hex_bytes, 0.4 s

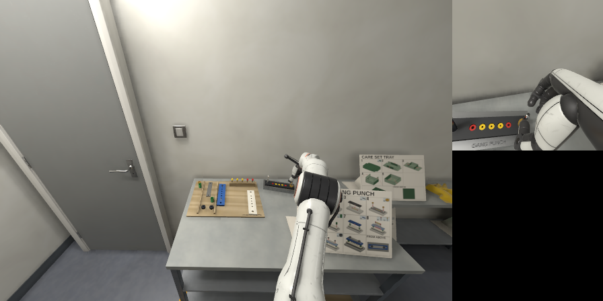R 454 652 834, -19 96 20, 65 -2 76, 20, tips 25 38 155, 24 95 157, 8 62 105, -14 57 94, -30 56 84. Base. Camera 756, 0 46 89, 100 0 0

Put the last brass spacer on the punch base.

BC25748638107F87EFDAD800800800800800800800800800800800800800800800800800800
